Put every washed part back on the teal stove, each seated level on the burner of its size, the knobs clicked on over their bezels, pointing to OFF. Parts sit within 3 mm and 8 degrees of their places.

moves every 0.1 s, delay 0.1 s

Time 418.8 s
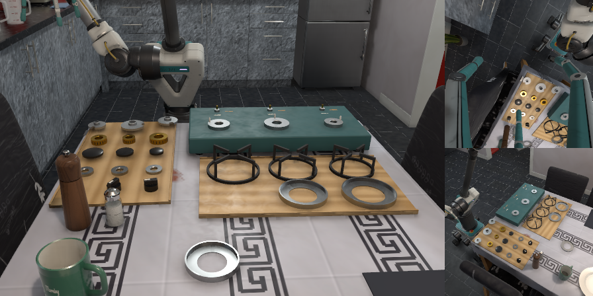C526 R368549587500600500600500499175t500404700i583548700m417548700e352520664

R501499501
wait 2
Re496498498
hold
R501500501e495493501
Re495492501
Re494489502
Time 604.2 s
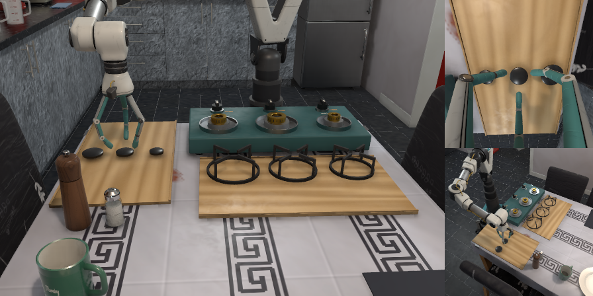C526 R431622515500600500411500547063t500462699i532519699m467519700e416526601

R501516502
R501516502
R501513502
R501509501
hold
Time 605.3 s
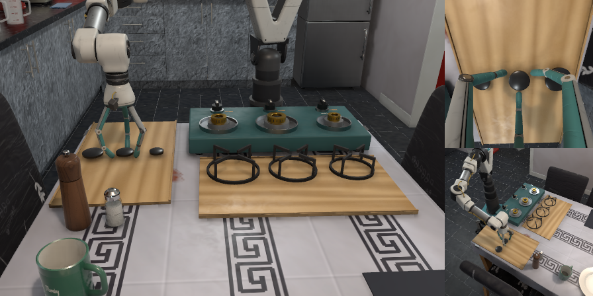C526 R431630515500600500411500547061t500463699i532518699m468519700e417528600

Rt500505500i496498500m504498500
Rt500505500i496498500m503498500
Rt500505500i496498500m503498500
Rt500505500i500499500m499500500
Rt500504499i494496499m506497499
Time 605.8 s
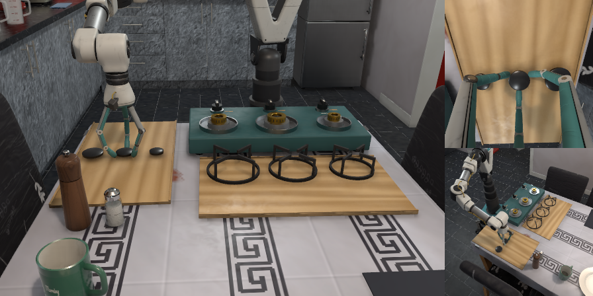C526 R431630515500600500411500547048t500471700i527515700m473516699e417528600

Rt500509498i487492497m513492497
Rt500513496i481489494m519489495
R503493502
R506483503
R517471507500499500500
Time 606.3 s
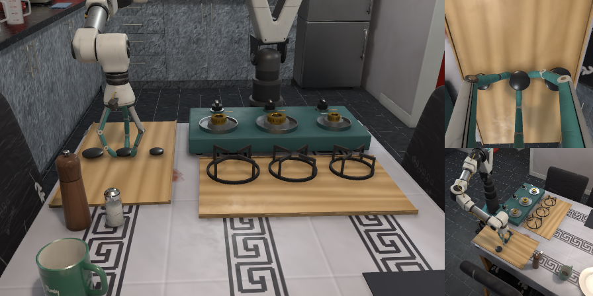C526 R431629515500600500411500547044t500473699i525515699m475515699e417528600

R532461512m518491495
R549458517500498500500
R562460521500498500500
R570465524500497500500
R574470526501497500500
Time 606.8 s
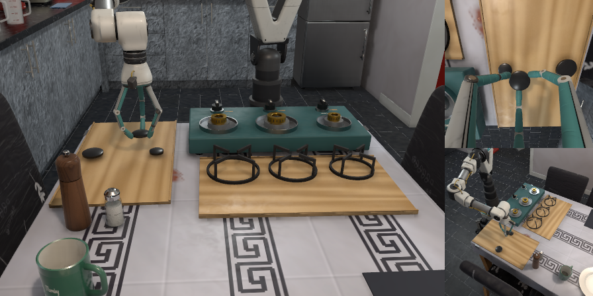C526 R446615520500600499411500545044t500473699i526515699m475515699e415525603

R576474527501497500500e506497485
R578478527501497500500e509496480
R577482526500497499500e513497476
R574487526501497499500e516500472
R563493523e516503474
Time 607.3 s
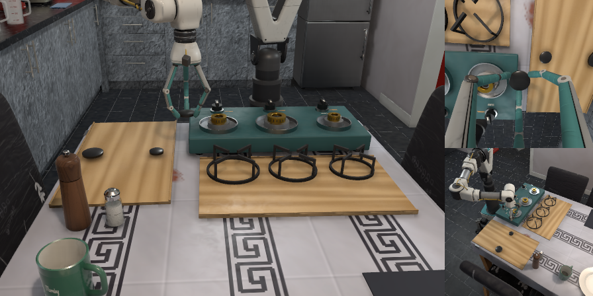C526 R478605531499600499409500541044t500473699i526515699m475515699e419524597

R549498518501498500500
R532501512
R517501507
hold
hold
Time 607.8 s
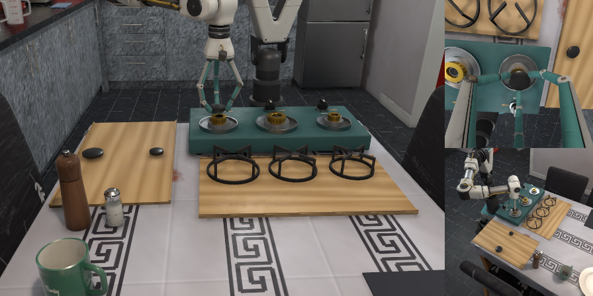C526 R498604538499600500408499538044t500473699i526515699m475515699e425525587

hold
Rt500511497i481491494m518492494
hold
hold
R500499501
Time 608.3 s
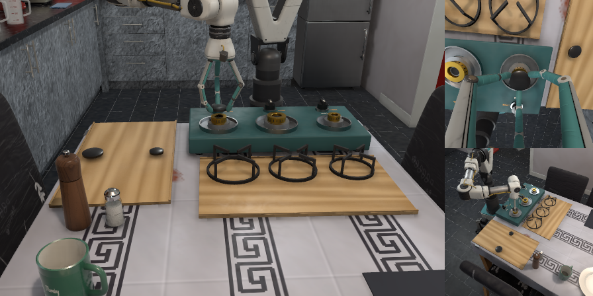C526 R498604538500600500408500538044t500474699i525515699m475515699e425525587

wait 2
R501501501
R501505501
R501509501
R501511501
R501511501
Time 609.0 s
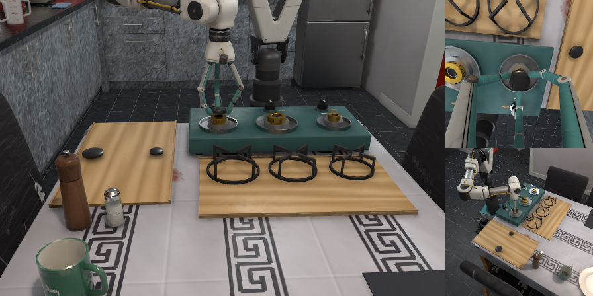C526 R498607538500600500408500538044t500474699i525515699m475515699e425525587

R501509501
R501505501
hold
Rm519492495
hold
hold
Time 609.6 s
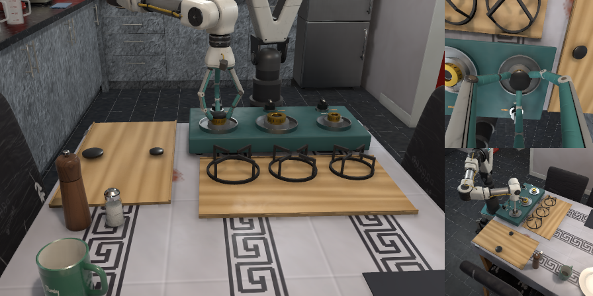C526 R498610538500600500408500538045t500474699i526516699m475516699e425526587

R501500501t500505499i491495498m509496498
R501501501t500499500i499500500m500499500
R501500501i501500500m499500500
R500498501t500498500i501501500m499501500
R499489501t500498500i501501500m499501500
R496479500t500497500i502501500m498501500
R483473497499498500500t500491500i507504500m493504500
R467474493500496500500t500488500i508504500m491505500
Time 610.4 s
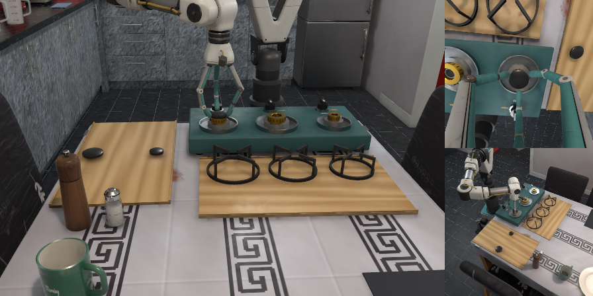C526 R497606537500600500408500538052t500469699i528517699m472517699e425526587

R447482488500494500500i507503500m493503500
R433491483500492500500
R425500482500492500500t500499501
R423506481500491500500
R422510481500491500500
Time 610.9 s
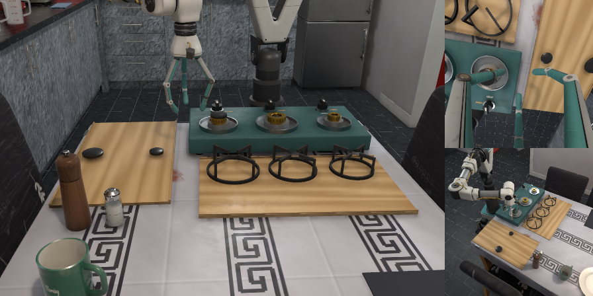C526 R472601531500600500404500529071t500458699i536521699m464521699e417524599

R423513481499491501500
R423515482499492501500
R424517482499492501500
R424520482499492501500
R426523481499491501500
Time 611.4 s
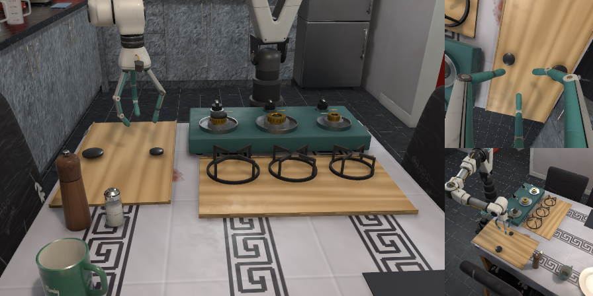C526 R439608522501600500401501516071t500458700i536521699m464521699e414523607

R430525483499492501500
R437525484499492501500
R451524488499494501500
R467521493499496501500
R483513497
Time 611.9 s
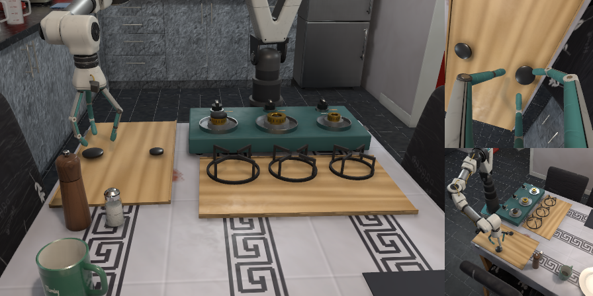C526 R411619514501600500400501505071t500458700i536521699m464521699e416526603

R493506500
R499500501
hold
hold
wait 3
R502498501
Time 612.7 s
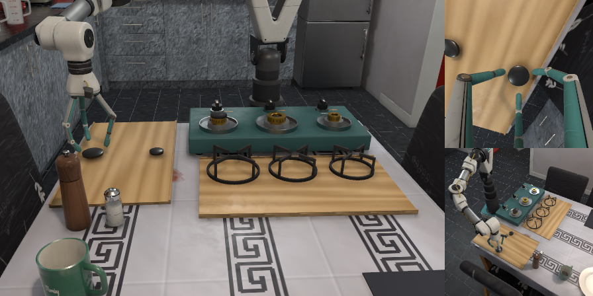C526 R408622514500600500400500505071t500458700i536521699m464521699e416527601

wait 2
R502504502500498500500
R501510502500497500500
R501515502500497500500
R501515502500498500500
R501512502
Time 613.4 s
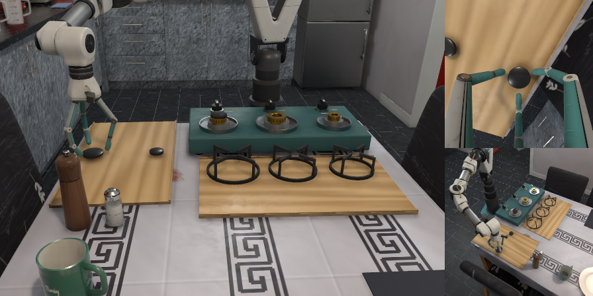C526 R408626514500600500400500502071t500458700i536521699m464521699e417527601

R501508502
R501504501
hold
hold
hold
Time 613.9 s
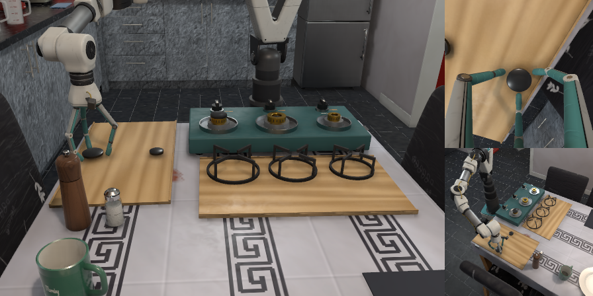C526 R408630514500600500400500501071t500458700i536521699m464521699e417529600

Rt500503500i498499500m502499501
Rt500505500i496498500m504498501
Rt500505500
Rt500505500i496498500m505498500
Rt500505500i496497500m505497500
Rt500505500i496497500m505497500
Rt500501500i496497500m505497500
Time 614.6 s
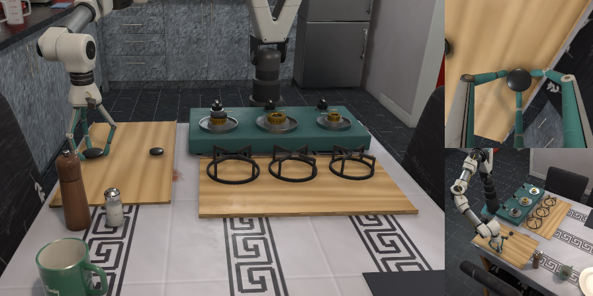C526 R408630514500600500400500501058t500465700i531518699m470518700e417529600

Rt500504499i496498499m505497499
Rt500510498i489494498m511493497
Rt500515496i483490495m517490494
R502497501t500515496i482490495m518489494
R505489501m518489495
R511479502
R526468502t500513497
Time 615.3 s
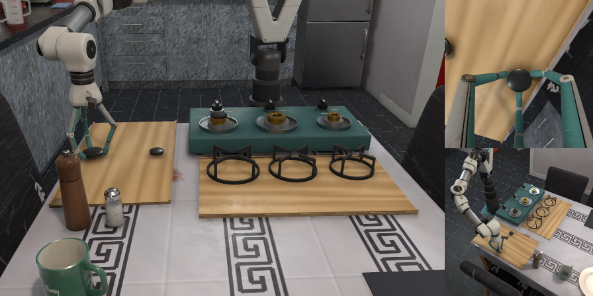C526 R409628514500600500400500501053t500468699i529517699m472517699e417528600

R542462503
R558463504
R569466505
R575471506
R577474507
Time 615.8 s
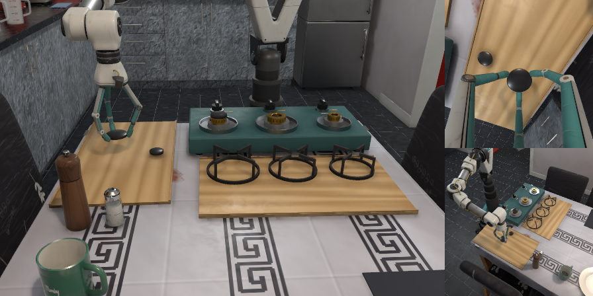C526 R430614515500600499400500501053t500468699i529517699m472517699e416525603

R578477509
R578479511500499499500
R578482512
R579484514e514501475
R579486515
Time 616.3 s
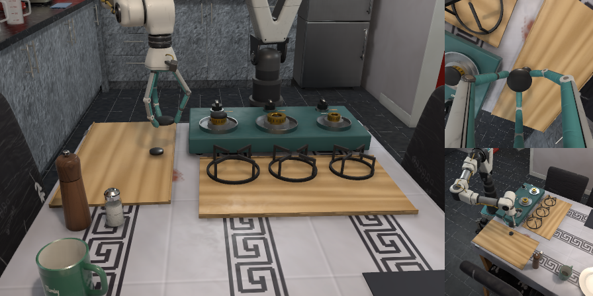C526 R463606519500600499400500500053t500468699i529517699m472517699e418526597

R579486517
R578488519
R578489520
R578491521
R578493522
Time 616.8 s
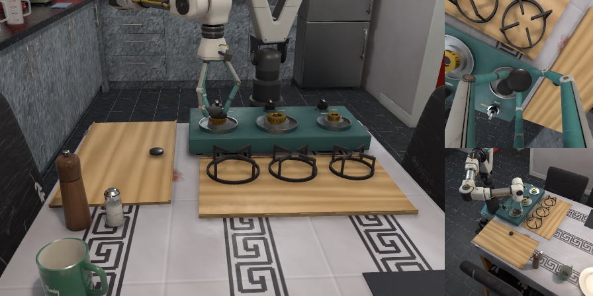C526 R497601526500600499400500500053t500468699i529517699m472517699e427527584

R577495524
R576497525e541504463
R572500526501499500500
R566503525
R551508521
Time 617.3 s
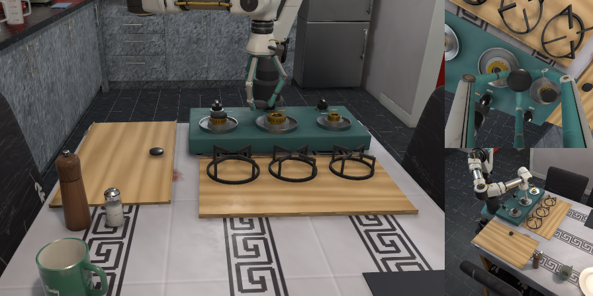C526 R530600536500600500400500500053t500468699i529517699m472517699e445529567

R536510515
R519508509
hold
hold
hold
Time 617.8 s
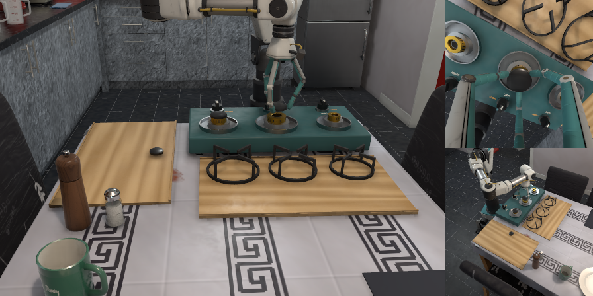C526 R542604541500600500400500499053t500468699i529517699m472517699e455532561

Ri481490495
hold
hold
R500499501
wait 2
R501502501
R501505501
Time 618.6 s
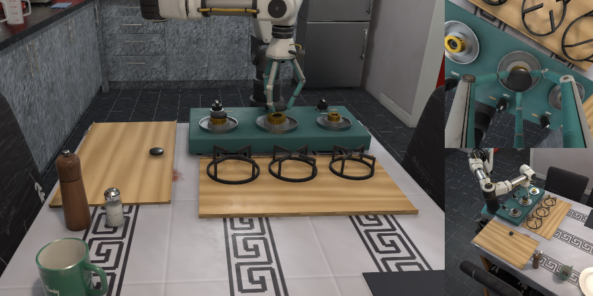C526 R541604541500600500400500499053t500468699i529518699m471517699e455532561

R501509501
R501511501499500500500
R501512501
R501510501
hold
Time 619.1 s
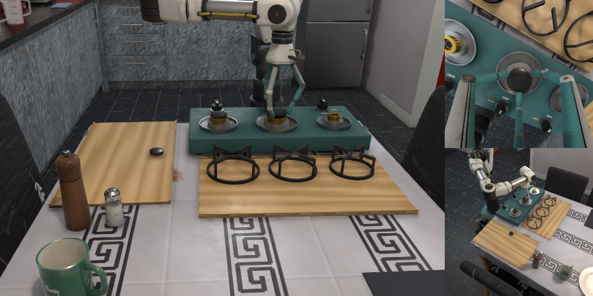C526 R541608540500600500400500499053t500468699i529518699m471517699e455534561

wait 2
R501501501t500506499i491495498m510495498
Rt500501500i500500501m500500501
Rt500499500i501500500m499500500
R500498501t500498500i501500500m499500500
R498489501500501500500t500498500i501501500m499501500
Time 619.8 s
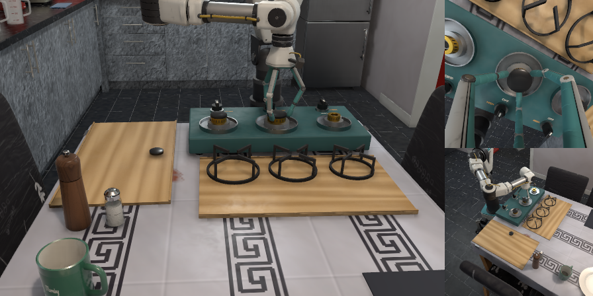C526 R542610540500600500400500499056t500467699i530519700m470518700e455535561

R493478500500502500500t500497500i502501500m498501500
R479471496500505500500t500494500i504502500m496502500
R462470491500508500500
R443477486500512500500
R431486483500515500500i501500500
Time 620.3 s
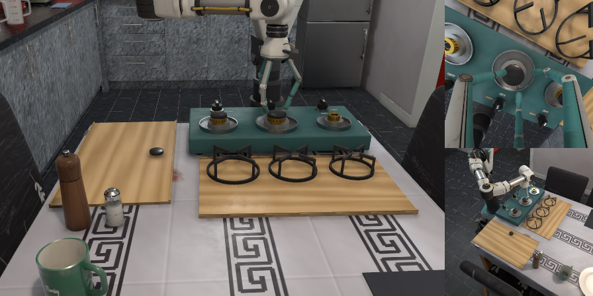C526 R535602539500600500400500504066t500460699i534520699m466520700e450531564

R425495482500516500500e453491541
R424501481500516500500e455491543
R424506481500516501500
R424510482500517501500
R425514482500517501500
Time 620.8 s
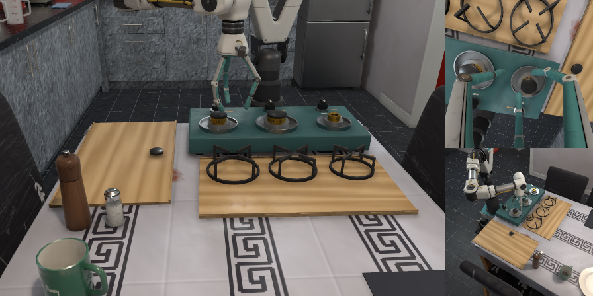C526 R504600530501600500404501527067t500460699i535520699m466520700e430527581

R425517482500517501500
R426521482500516501500
R428525482499515501500
R433530484499514500500
R440533486499513500500
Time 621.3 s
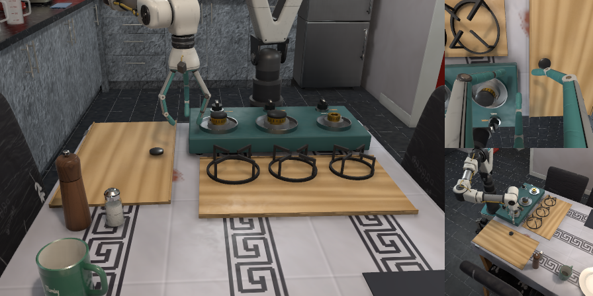C526 R472609522500600501413500550067t500460699i535520699m465520700e420527594

R456532490499510501500
R472528494499506501500
R487518497
hold
hold
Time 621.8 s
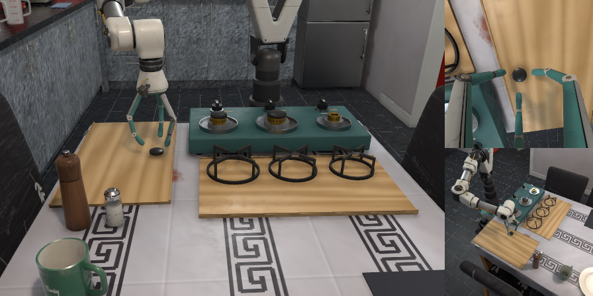C526 R453622517500600500421500561067t500460699i535520699m465520700e419528597

hold
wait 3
R502498501
hold
hold
R502504502500502500500t500504501i496498500m504498500
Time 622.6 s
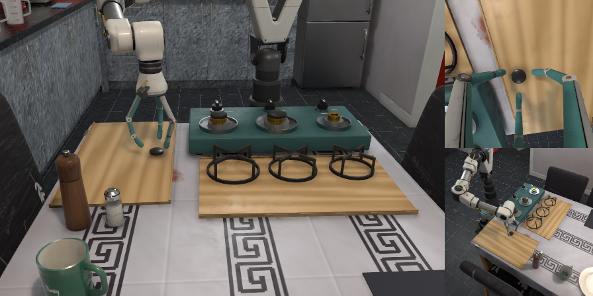C526 R453622517500600500421500561067t500460699i535520699m465520700e419528597

R502510502500503500500
R501515502500503500500t500500501i499500500m501499500
R501515502500502500500t500507498i491495498m509494498
R501512502t500502500i499499500m501499500
R501508502t500501500
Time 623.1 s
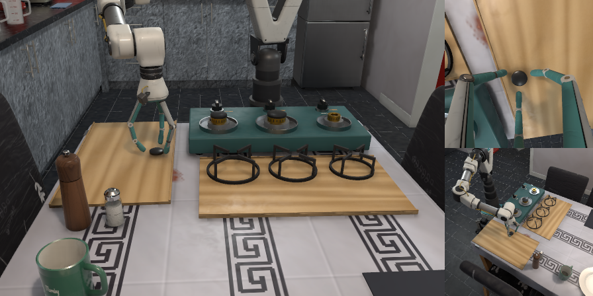C526 R453627517500600500423500563058t500463700i530518699m470517699e419529596

R501504501
hold
hold
hold
Rt500503500i498499500m503499500
Rt500505500i496498500m505498500
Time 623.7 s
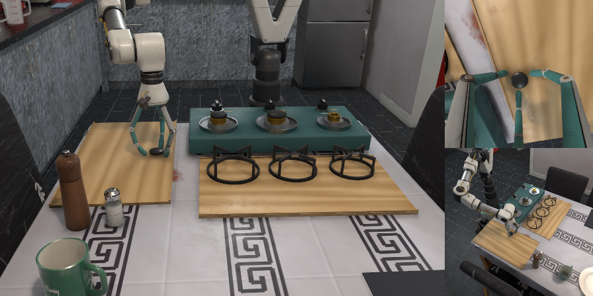C526 R454629517500600500423500564057t500465700i530517699m470517700e420530596

Rt500505500
Rt500505500i496498500m505497500
Rt500505500i496497500m505497500
Rt500505500i496497500m505497500
Rt500505500i496498500m505497500
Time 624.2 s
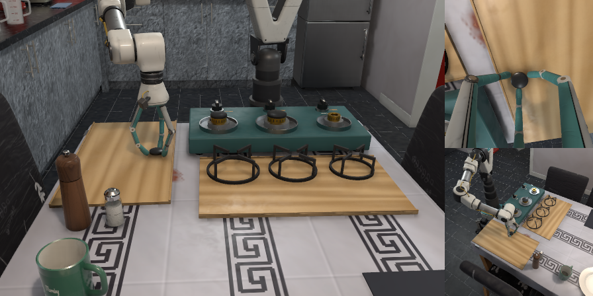C526 R454629517500600500423500564041t500473700i524514699m478513700e420530596

Rt500505500i499500500m501499500
Rt500503499i496498499m504498499
Rt500507497i489494497m511494496
Rt500512496i483490495m518489494
Rt500513496i482489494m519489493
R501497501
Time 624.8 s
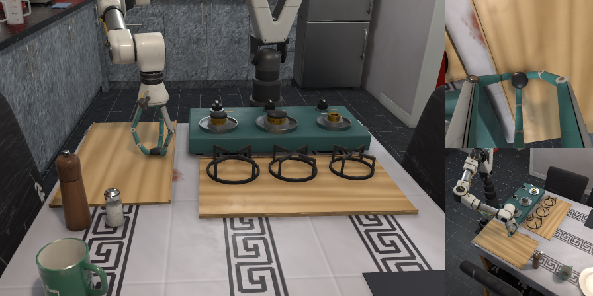C526 R454629517500600500423500564036t500477699i522513699m480512699e420530596

R502488501
R505477501i482490494m517489494
R518463502
R533455502e503492494
R552455502e508494486
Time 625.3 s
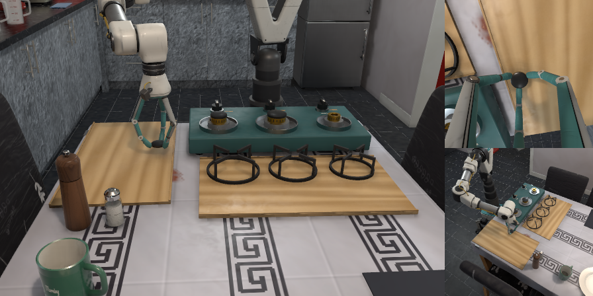C526 R457622517500600500423500564036t500477699i522513699m480512699e419529596

R564460503e514497477
R573467505e519501471
R577472507e523502467
R579477509
R579481510
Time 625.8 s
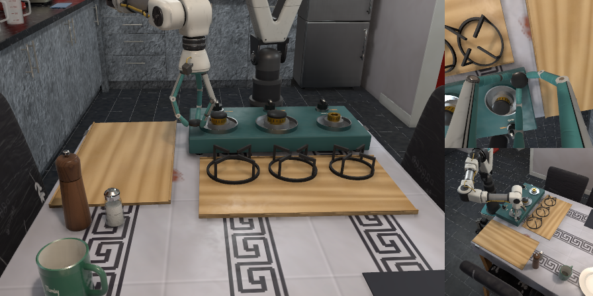C526 R485607519500600500423500564036t500477699i522513699m480512699e425528587

R580485511
R580487513
R580489515
R580491516500499499500e545502464
R579493518
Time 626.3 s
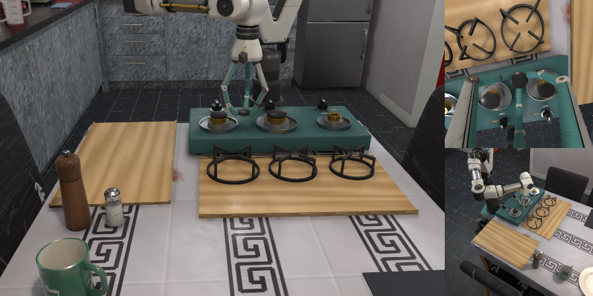C526 R519601524500600500423500564036t500477699i522513699m480512699e441530570

R579494519
R579496521
R579497522
R578499524
R577501526
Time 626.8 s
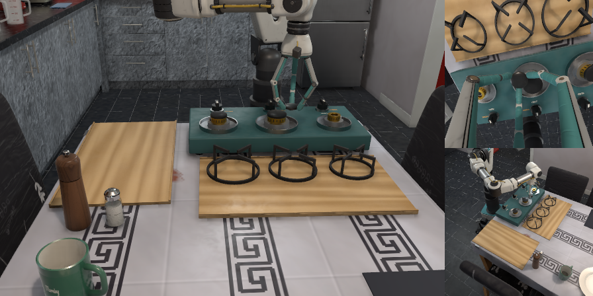C526 R553600532500600500422500563036t500477699i522513699m480512699e465531556

R573503526500499500500
R567506525
R553508520
R538509515
R520506509499500499500
